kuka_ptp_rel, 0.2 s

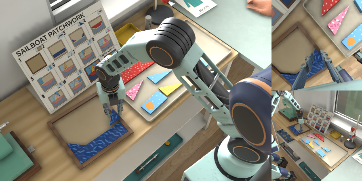R joints -26 42 -7 105 9 34 34, 484 170 55, 0 0 -100, -35 -94 0, 32. Torso joints 345. Base. Camera -101 482 1177, 45 -33 -83, -59 -80 -1

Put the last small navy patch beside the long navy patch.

PTP_REL {A1 -0.90, A2 0.53, A3 -0.01, A4 -0.81, A5 0.02, A6 0.29, A7 0.94}
GRIP(28.5)
